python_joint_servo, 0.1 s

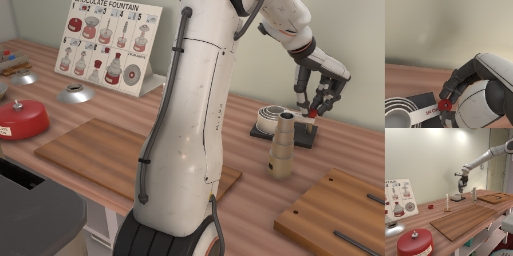R joints -6 19 96 -50 48 54, 721 1 96, 1 1 -100, 81 -59 0, 18, tips 16 46 176, 34 84 177, 9 88 178, -14 60 79, -31 60 72. Torso joints 388. Base. Camera -211 -209 553, 73 46 -50, 53 -84 0
arm.servo_j([-0.110, 0.338, 1.681, -0.872, 0.838, 0.942])
arm.gripper.move(0.018)
arm.move_thumb(0.016, 0.046, 0.176)
arm.move_index(0.034, 0.084, 0.177)
arm.move_middle(0.009, 0.088, 0.178)
arm.move_ring(-0.014, 0.060, 0.079)
arm.move_little(-0.031, 0.060, 0.072)
torso.move(0.388)
base.move(0.000, 0.000, 0.000)

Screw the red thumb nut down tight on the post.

arm.servo_j([-0.156, 0.404, 1.595, -0.993, 1.061, 1.111])
arm.gripper.move(0.003)
arm.move_thumb(0.027, 0.075, 0.166)
arm.move_index(0.031, 0.073, 0.173)
arm.move_middle(0.008, 0.071, 0.172)
arm.move_ring(-0.015, 0.061, 0.079)
